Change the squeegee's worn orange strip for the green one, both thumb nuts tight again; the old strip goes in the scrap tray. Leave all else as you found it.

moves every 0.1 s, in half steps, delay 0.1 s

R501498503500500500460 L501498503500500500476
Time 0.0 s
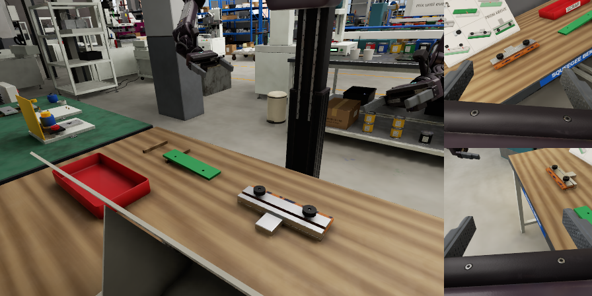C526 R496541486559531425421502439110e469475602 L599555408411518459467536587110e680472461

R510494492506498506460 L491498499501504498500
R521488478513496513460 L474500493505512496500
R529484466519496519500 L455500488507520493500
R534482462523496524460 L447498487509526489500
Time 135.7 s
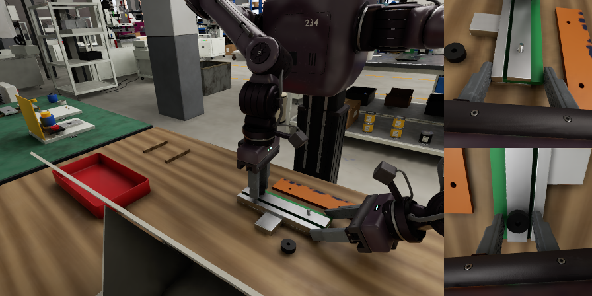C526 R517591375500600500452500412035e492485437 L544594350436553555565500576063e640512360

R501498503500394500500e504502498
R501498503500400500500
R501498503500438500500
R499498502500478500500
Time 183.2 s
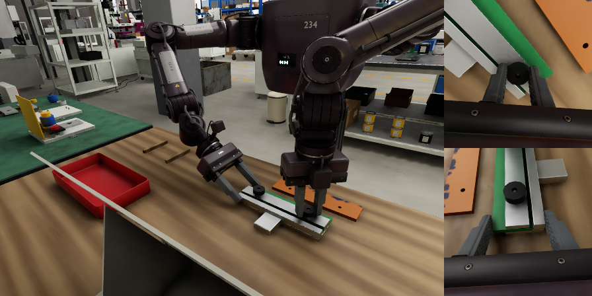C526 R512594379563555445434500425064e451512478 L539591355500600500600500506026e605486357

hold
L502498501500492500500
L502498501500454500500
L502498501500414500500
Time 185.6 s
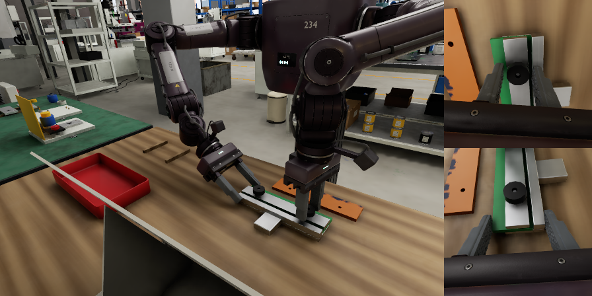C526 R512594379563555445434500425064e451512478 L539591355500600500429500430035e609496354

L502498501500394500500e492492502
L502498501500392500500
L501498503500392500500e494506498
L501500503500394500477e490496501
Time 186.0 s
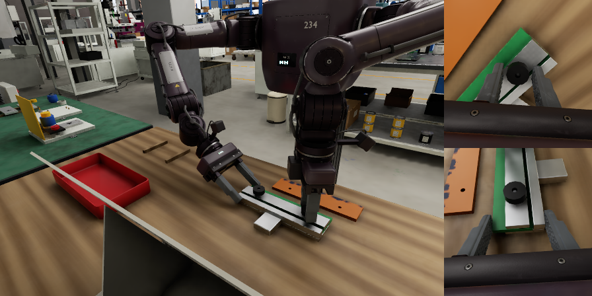C526 R512594379563555445434500425064e451512478 L539591355500600500503500400035e609496354

L501498503500394500500
L502498501500402500500
L502498501500438500500
L501498503500478500500
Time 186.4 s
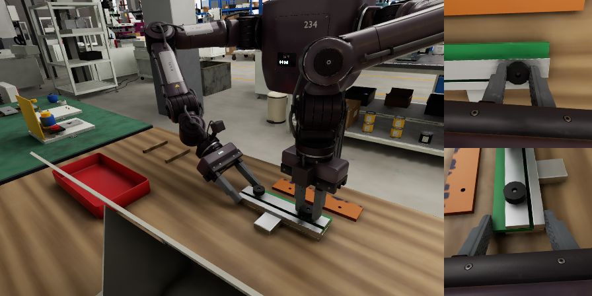C526 R512594379563555445434500425064e451511478 L539591355500600500573500432026e609498354

hold
hold
hold
hold
L501500503500546500500e492488502
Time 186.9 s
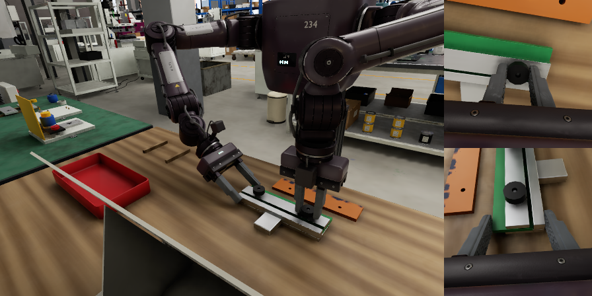C526 R512594379563555445434500425064e451511478 L539591355500600500580500439026e609498354

L501500503500592500500
L502500501500606500500
L502500501500606500500e491484503
L502500501500606500500
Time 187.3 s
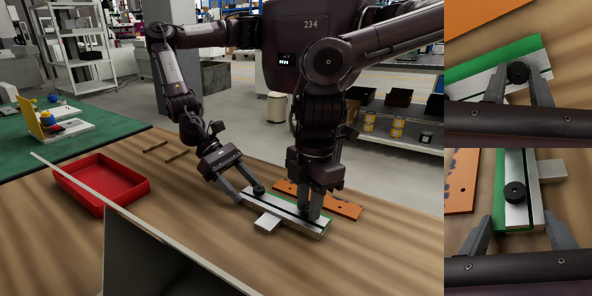C526 R512594379563555445434500425064e451511478 L539591355500600500536500407026e609496354

L502500501500606500500
L502500501500608500500e487480506
L502498501500608500500
L502498501500606500500
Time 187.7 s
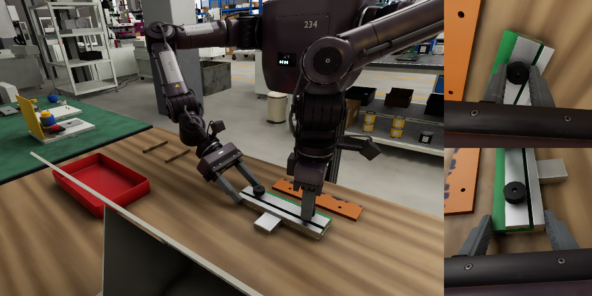C526 R512594379563555445434500425064e451511478 L539591355500600500447500415026e608491355

L502500501500606500500e493500500
L502500501500606500500
L502500501500606500500
L502500501500608500500e493502500
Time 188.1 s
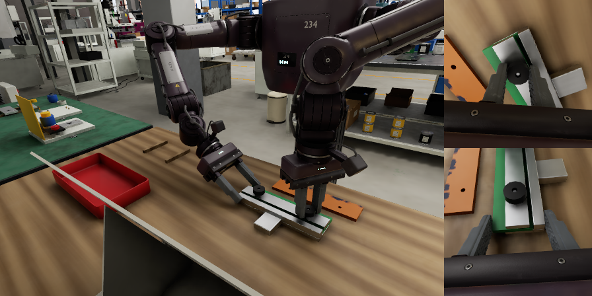C526 R512594379563555445434500425064e451511478 L539591355500600500402500480026e607490356

L502498501500608500500
L502498501500606500500e494506498
L502500501500608500500
L502498501500608500500
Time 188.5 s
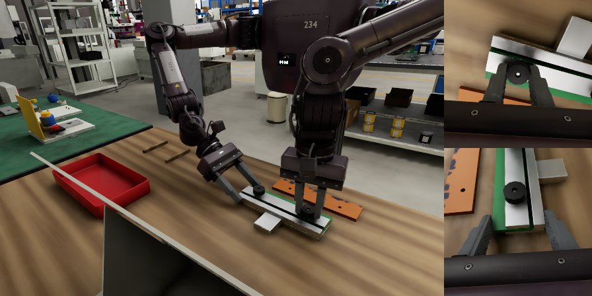C526 R512594379563555445434500425064e451511478 L539591355500600500419500558026e607489356

L501498503500608500500e494508498
L501498503500608500500
L501500503500608500500e494506498
L501498503500608500500
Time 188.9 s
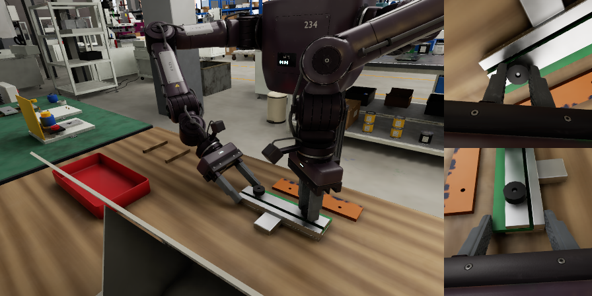C526 R512594379563555445434500425064e451511479 L539591355500600500487500599026e607489356

L501498503500608500500
L501498503500608500500e499508497
L501500503500610500500
L501500503502610501500
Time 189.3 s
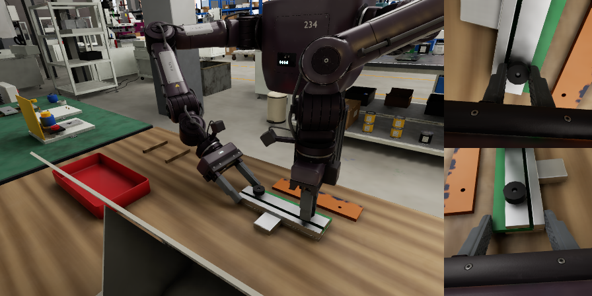C526 R512594379563555445434500425064e451511479 L539591355500600500563500578026e607490356

L501500503502610501500
L501500503500612500500
L501498503500604500500e486480507
L502498501500564500500
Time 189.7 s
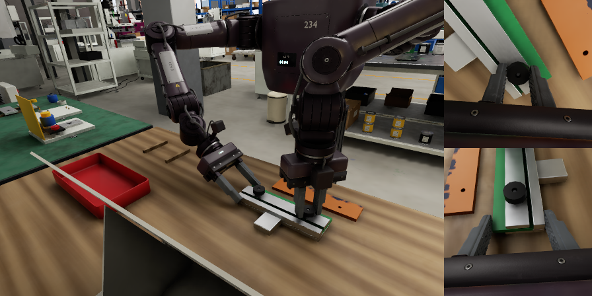C526 R512594379563555445434500425064e451512479 L539591355500600500600500507027e606487356

L502498501500522500500
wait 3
R501498503500498500518 L502498504500502500519
hold
hold
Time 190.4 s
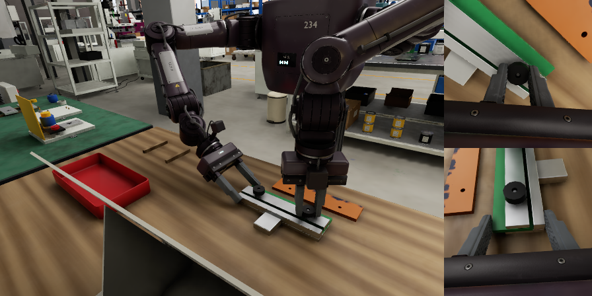C526 R512594379563555445434500425064e451512479 L539591355500600500599500489025e605485357

hold
R501498503500500500500
hold
hold
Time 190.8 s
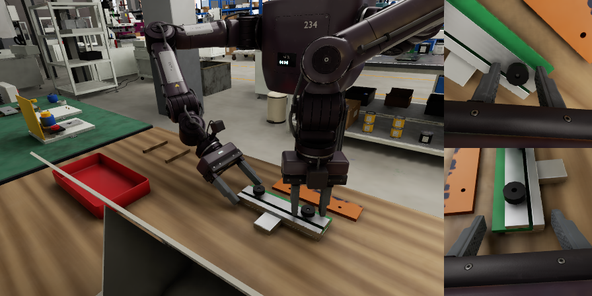C526 R512594379563555445434500425082e451511479 L539591355500600500599500489044e605485357

hold
R502490501 L502488501502498501500
R506470502 L504466500503494502500
R519452500502500504485 L510454499506486506540
R540444497505500508500 L516460498511478509540
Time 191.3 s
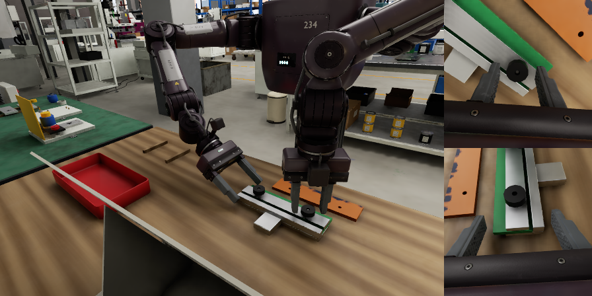C526 R512592379563555445434501425082e451510479 L540588355499600502600501490044e607484357

R561452494508498510500 L518470495516472513540
R578470491511498512500 L519480493517470514540
R585486490513498513500 L517486492517470511540
R586498492511500512500e541476426 L516486494517470511536
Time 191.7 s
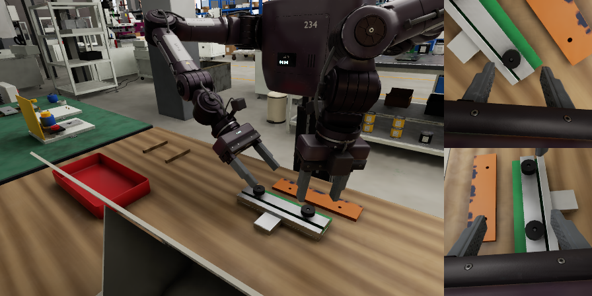C526 R525582377559563449434500425073e453502474 L543581354489599511599510511064e620486358

R584508492510500514500e543484426 L515486495516470513500
R583520494510498514500e549496424 L516486498516470513500
R573524495510498511500e550500430 L517484496516470513500e548532510
R554524497506500509500 L516484494516470513500e547534512
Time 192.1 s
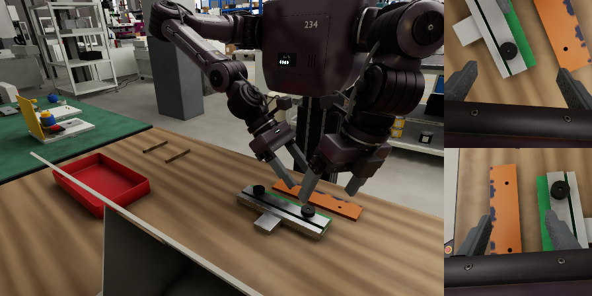C526 R543584375552573455435500424067e463499457 L547578352477595519592516535100e633491359

R533518500504500505500 L516486494517470511500e546530513
R512508503 L513484494517472511500
L513484494516472513500
R498498503 L515484495514470511500
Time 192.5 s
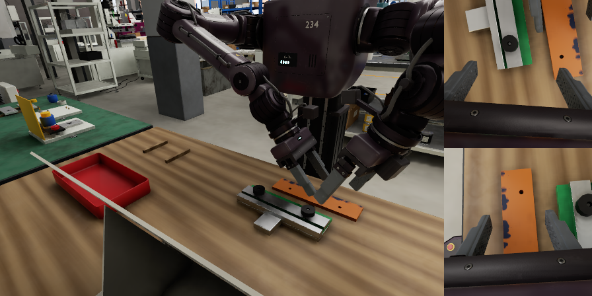C526 R552588374549576458435501424067e469499450 L550575350463590525580517557100e644498363

L518486495514470511500
L517484492516470513500
L515484491516470513500
L514484493516470513500
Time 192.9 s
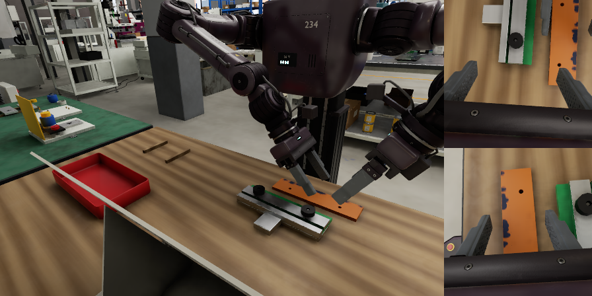C526 R552588374550576458435501424067e469499450 L554572348449583524563516576100e654505369

L514484493517472511500
L514484493517472511500
L515484491516470513500
L518484490516470513500
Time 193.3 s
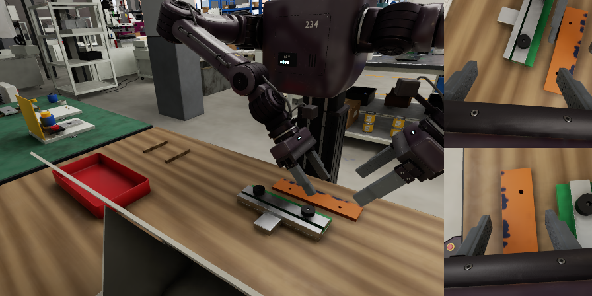C526 R552588374550576458435501424067e469499450 L557568345437575521543510590100e662511375

L517484492516472513500
L514486493514474511500
L512488493511478509500
Le505516510
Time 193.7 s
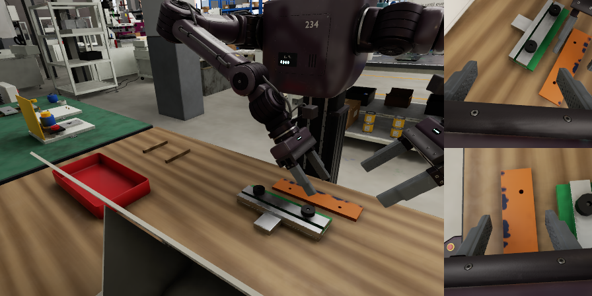C526 R552588374550576458435501424067e469499450 L561565343426566515521502598100e669517384

hold
hold
hold
R501512503501500503500
